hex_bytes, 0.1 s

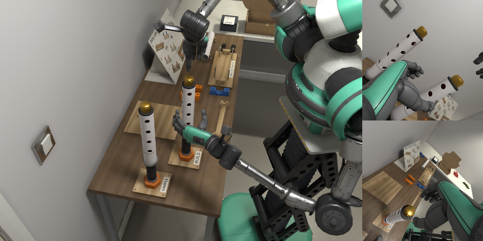R 36 591 883, -1 100 0, 11 0 99, 52, tips 15 13 124, 21 80 126, 4 80 125, -12 81 122, -27 83 109. L 43 747 794, -10 -2 100, 100 -1 10, 76, tips 15 -1 125, 21 -92 125, 4 -92 125, -12 -93 122, -27 -94 107. Base. Camera 1114, 1 70 71, 100 -1 0

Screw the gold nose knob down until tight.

done
